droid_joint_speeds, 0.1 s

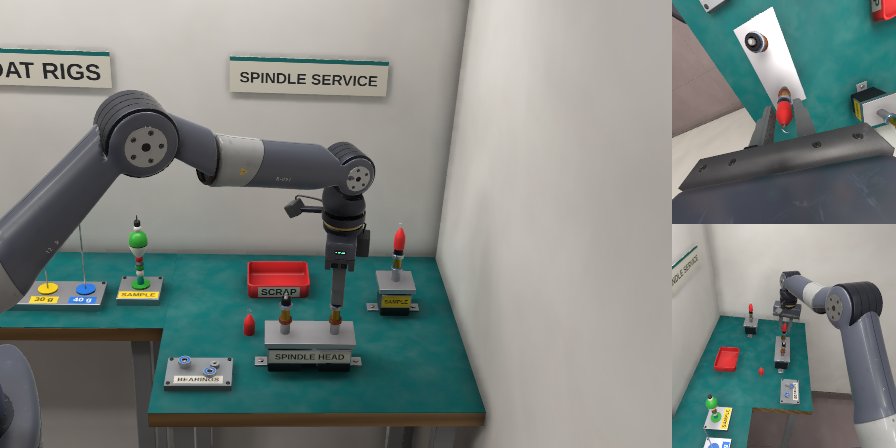R joints -5 56 47 0 78 -151, 664 53 150, -1 0 -100, 41 91 0, 28. Torso joints 490. Base. Camera 186 -1042 921, 34 81 -48, 93 -36 6

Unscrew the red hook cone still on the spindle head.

[0.03, -0.01, 0.02, 0.06, -0.03, 1.99, 0.69, 0.000, 0.000, 0.000, 0.00]
